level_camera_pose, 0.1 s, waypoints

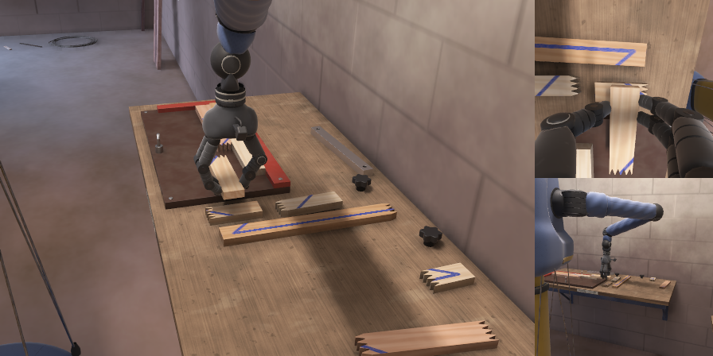R -68 572 1036, -1 100 -1, -96 -2 -28, 39, tips 0 -31 175, 15 30 177, -15 31 177. Base. Camera 1475, 1 48 88, 100 -2 0
R483643509499600499404498472039t500500500i500500500m500500500 B500500500

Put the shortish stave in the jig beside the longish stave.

R486643534500600500404500474024t500524491i500480494m500480494
